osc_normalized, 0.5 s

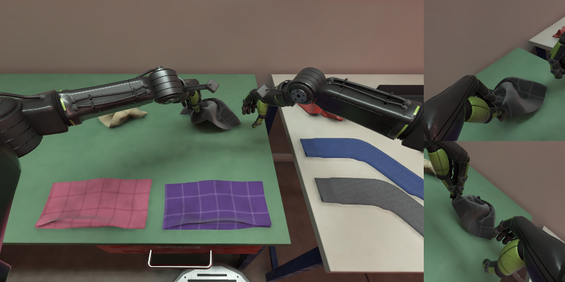R 572 -125 927, -6 21 -98, 94 34 2, 47, tips 15 16 124, 21 78 125, 4 79 125, -13 79 122, -28 84 109. L 603 48 946, 12 -17 -98, -99 7 -14, 0, tips 15 -39 126, 22 -51 126, 4 -50 126, -13 -47 121, -28 -49 109. Base. Head 0 52. Camera 100 -1 1403, 62 0 -79, 0 -100 0

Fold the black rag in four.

[0.446, 0.333, -0.285, -0.259, -0.113, 0.285, 0.00, 0.000, -0.033, 0.005, -0.006, 0.013, 0.000, 0.001, -0.008, 0.000, 0.000, 0.000, 0.000, 0.000, 0.000, 0.000, 0.000, 0.005, 0.000, 0.000, 0.000, 0.000, 1.00, 0.000, 0.000, 0.000, 0.000, 0.000, 0.000, 0.000, 0.000, 0.000, 0.000, 0.000, 0.000, 0.000, 0.000, 0.000, 0.000, 0.000, 0.000, 0.000, 0.000]
